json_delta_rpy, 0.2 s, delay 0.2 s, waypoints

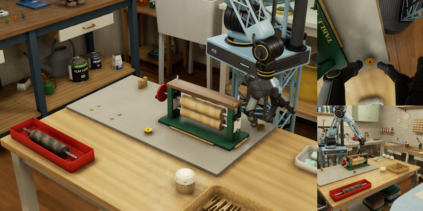R 317 407 56, 0 0 -100, -100 6 0, 40, tips 0 -33 176, 30 125 157, 0 31 178, -30 125 157. Base. Camera 1444 1498 936, -47 -75 -47, -84 54 -2

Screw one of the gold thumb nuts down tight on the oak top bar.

{"arm": {"position": {"x": -0.2, "y": 1.9, "z": -15.7}, "rotation": {"roll": 0.2, "pitch": -0.2, "yaw": -0.1}, "grip": 0.27, "thumb": {"thumb_x": 0.0, "thumb_y": 0.1, "thumb_z": 0.1}, "index": {"index_x": 0.0, "index_y": 0.2, "index_z": 0.5}, "middle": {"middle_x": 0.0, "middle_y": -0.1, "middle_z": 0.1}, "ring": {"ring_x": 0.0, "ring_y": 0.2, "ring_z": -0.3}}, "base": {"forward": 0.1, "left": 0.0, "turn_left": 0.0}}
